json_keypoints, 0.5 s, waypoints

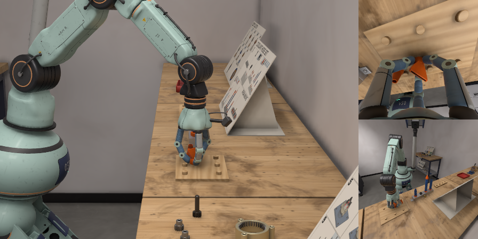R 458 -270 882, -1 1 -100, -73 -68 0, 19, tips 0 -17 146, 16 9 145, -14 9 146. Base. Camera 405 -1854 1410, 1 97 -25, 100 -1 0
{"arm": {"points": [458.5, -270.3, 1002.3, 472.0, -256.2, 882.3, 443.5, -282.9, 882.4], "thumb": [0.0, -16.6, 145.6], "index": [16.4, 9.4, 145.4], "middle": [-14.4, 9.1, 145.9]}, "base": [0.0, 0.0, 0.000]}

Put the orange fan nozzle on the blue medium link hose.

{"arm": {"points": [452.6, -260.1, 1047.3, 460.3, -250.9, 927.3, 443.5, -267.8, 927.3], "thumb": [0.0, -4.3, 139.6], "index": [1.3, 1.3, 137.3], "middle": [1.4, -1.2, 136.9]}, "base": [0.0, 0.1, 0.000]}
